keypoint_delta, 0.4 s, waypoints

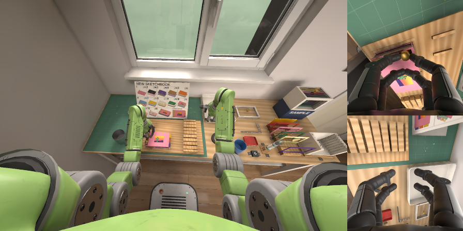R 237 646 458, -3 97 26, 5 -25 97, 39, tips 19 -28 147, 18 28 147, -18 28 147, -18 -28 147. L -172 765 375, 13 99 -5, 38 0 92, 16, tips 19 15 146, 18 -16 146, -18 -5 143, -18 5 143. Base. Head 2 55. Camera 834, 0 82 58, 100 0 0

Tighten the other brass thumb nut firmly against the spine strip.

R500500500t500500500i500500500m500499500r500501500 L499501501496499471494499506t499484493i500526488m500516492r500484492 B500500500
